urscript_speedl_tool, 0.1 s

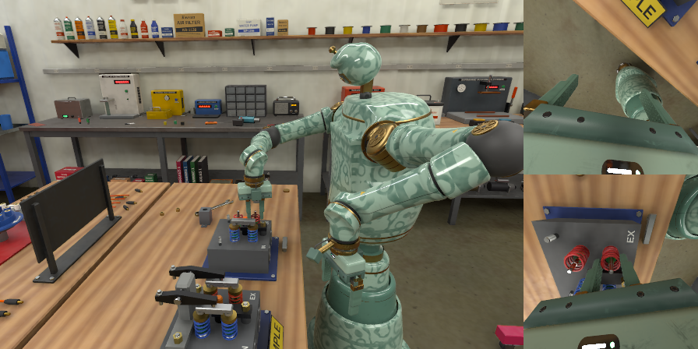R -30 519 991, 0 100 -1, 98 0 18, 32. L 176 525 611, 0 100 0, -31 -1 95, 110. Base. Camera 661, 0 35 94, 100 1 0

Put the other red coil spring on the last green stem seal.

speedl(in_tool([0.000, 0.000, 0.000, 0.00, 0.00, 0.00]), a=5) # right
rq_move(145) # right
speedl(in_tool([0.000, 0.000, 0.000, 0.00, 0.00, 0.00]), a=5) # left
rq_move(0) # left
set_base([0.000, 0.000, 0.00])
